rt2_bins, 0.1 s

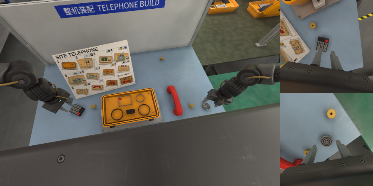R 311 -487 861, 0 1 -100, -49 -87 -1, 64. L 402 341 932, 0 0 -100, -83 55 0, 28. Base. Camera 112 -11 1559, 44 -8 -90, -17 -99 0

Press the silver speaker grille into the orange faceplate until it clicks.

0 128 128 127 128 128 128 107 128 128 128 128 128 128 191 128 128 128
